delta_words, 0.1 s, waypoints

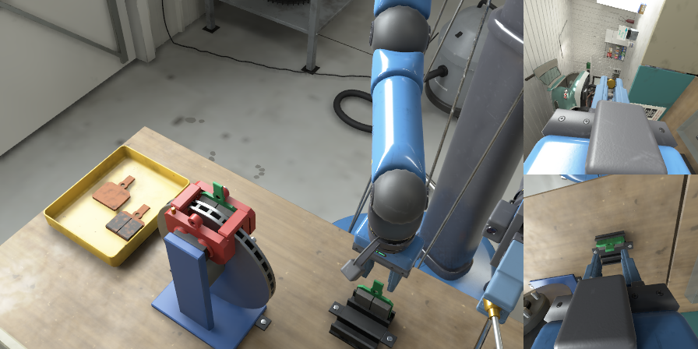R 197 816 510, 5 100 7, 82 0 -57, 37. L 233 500 283, -60 0 -80, 0 100 0, 14. Base. Camera 1727, 0 74 67, 100 0 0

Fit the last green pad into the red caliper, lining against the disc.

R down 20 away 5 cw 1 L right 0 close 14 B500500500
